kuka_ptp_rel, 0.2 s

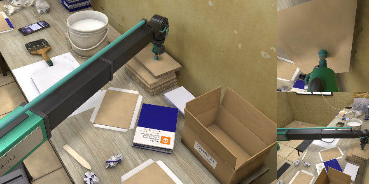R joints 66 89 295 273 0 -89 -66, 477 -957 827, 0 0 -100, 0 -100 0, 0. Torso joints 542. Camera -472 -198 1709, 61 -43 -67, -55 -84 3

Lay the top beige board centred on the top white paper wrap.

; hold
